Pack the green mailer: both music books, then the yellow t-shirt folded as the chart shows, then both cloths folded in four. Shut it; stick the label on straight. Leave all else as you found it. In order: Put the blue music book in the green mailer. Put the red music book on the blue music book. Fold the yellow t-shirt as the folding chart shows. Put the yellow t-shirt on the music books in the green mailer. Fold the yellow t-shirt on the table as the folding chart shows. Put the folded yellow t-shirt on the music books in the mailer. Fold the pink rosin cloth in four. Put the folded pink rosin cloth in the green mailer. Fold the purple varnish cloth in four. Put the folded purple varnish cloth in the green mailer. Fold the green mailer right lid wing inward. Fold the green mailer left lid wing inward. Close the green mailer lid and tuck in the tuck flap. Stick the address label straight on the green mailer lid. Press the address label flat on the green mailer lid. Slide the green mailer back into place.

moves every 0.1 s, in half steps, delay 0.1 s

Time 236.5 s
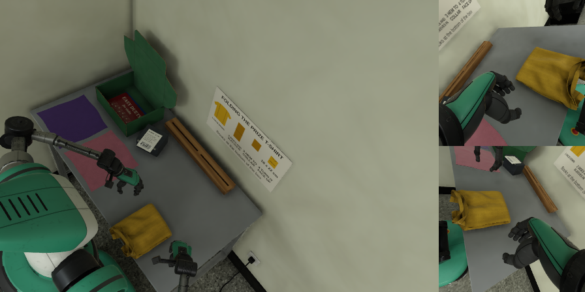C556 R521861345483598491507510599039t515520624i521574626m504574626r487575622l472576610e517807241 L474862410491598482402488485046t514483624i521423625m504422625r488422622l473420610e374808437

L572514464503470503500
L571516463502470501500t500502500i500498500m500498500r500498500l500498500
L568518463502470501500m500499500
L562520464502470501500m500499500
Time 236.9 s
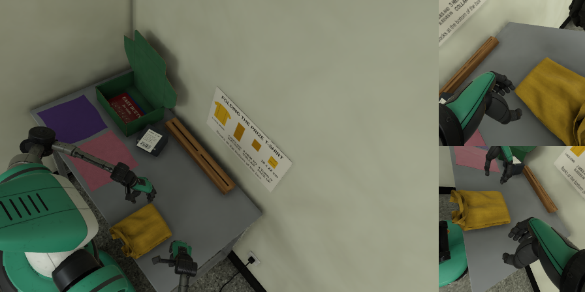C556 R521861345483598491507510599039t515520624i521574626m504574626r487575622l472576610e517807241 L489865403493598481407486465050t515485624i521421625m504420625r488420622l473418610e392819434

L558524463502470501500
L554530465500470503500
L547538466499474504500
L536546473499478504500
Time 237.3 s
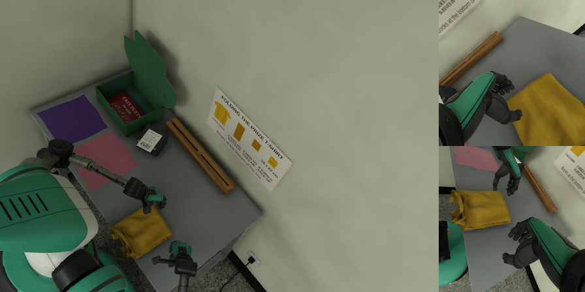C556 R521861345483598491507510599039t515520624i521574626m504574626r487575622l472576610e517807241 L502870396495598480418484446052t515486624i521420625m504420625r488420622l473417610e407828427

L519546484499486502500e524516478
L505542494
L500534500
L497528500
